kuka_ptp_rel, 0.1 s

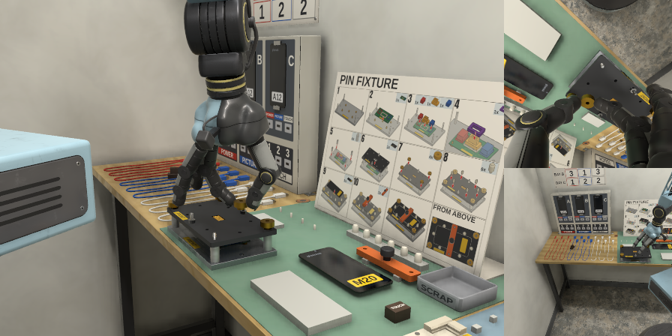R joints 20 24 14 140 -32 4 -74, 530 -53 113, 22 2 -97, -12 99 0, 20, tips 0 -23 176, 30 101 174, 0 20 178, -30 100 174. Torso joints 515. Base. Camera -136 -481 350, 83 51 -23, 52 -85 0

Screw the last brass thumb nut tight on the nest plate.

PTP_REL {A1 -3.34, A2 -0.41, A3 -3.05, A4 1.89, A5 -0.12, A6 -2.20, A7 0.76}
GRIP(4.5)
